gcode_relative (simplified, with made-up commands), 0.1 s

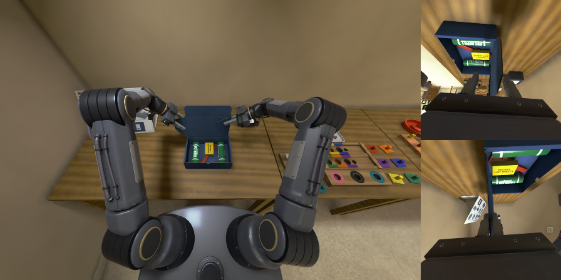R 587 -87 215, -1 88 -47, -100 -3 -4, 7. L 579 146 214, 3 -63 -78, 100 0 4, 54. Base. Head 0 53. Camera 49 0 773, 60 0 -80, 0 -100 0

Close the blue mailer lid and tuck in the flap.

T1 G91 G1 X0.0 Y0.0 Z0.0 A0.0 B0.0 C0.0 S0.0
T2 G91 G1 X-8.7 Y7.7 Z1.6 A1.7 B0.0 C0.0 S54.3
